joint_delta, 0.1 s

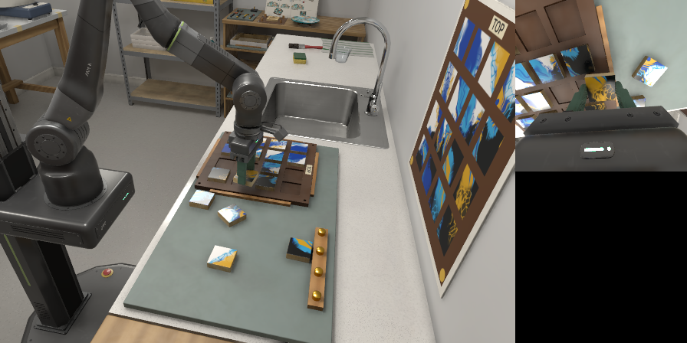R joints -14 34 89 0 57 25, 537 56 79, 0 0 -100, -18 -98 0, 51. Torso joints 487. Base. Camera 676 -714 642, -11 81 -58, 98 17 5

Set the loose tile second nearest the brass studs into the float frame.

R464500519500482467489 B500500500
